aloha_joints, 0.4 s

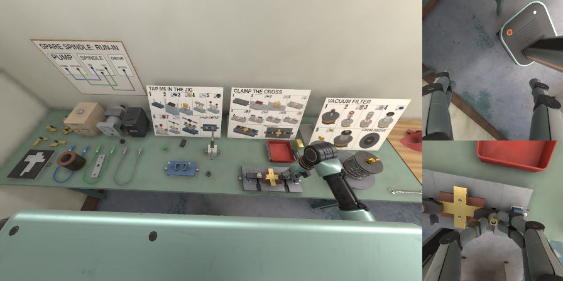R joints -12 37 115 36 -99 92, 357 -368 940, -1 -1 -100, 21 -98 0, 16, tips 0 -17 145, 12 16 146, -12 16 146. L joints -58 32 123 18 -62 69, 108 330 832, 0 0 -100, -64 -77 0, 126, tips 0 75 145, 12 -74 147, -12 -74 147. Torso joints 861. Base. Camera 120 2 1609, 54 2 -84, 3 -100 0
[-1.014, 0.554, 2.139, 0.322, -1.078, 1.200, 1.00, 0.000, 0.075, 0.145, 0.012, -0.074, 0.147, -0.012, -0.074, 0.147, -0.201, 0.641, 2.000, 0.629, -1.724, 1.612, 0.12, 0.000, -0.017, 0.145, 0.012, 0.016, 0.146, -0.012, 0.016, 0.146, 0.861, 0.000, 0.000, 0.000]

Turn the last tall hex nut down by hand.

[-1.014, 0.555, 2.139, 0.322, -1.077, 1.200, 1.00, 0.000, 0.075, 0.145, 0.012, -0.074, 0.147, -0.012, -0.074, 0.147, -0.212, 0.654, 2.006, 0.641, -1.711, 0.737, 0.13, 0.000, -0.017, 0.145, 0.012, 0.016, 0.147, -0.012, 0.016, 0.146, 0.861, 0.000, 0.000, 0.000]
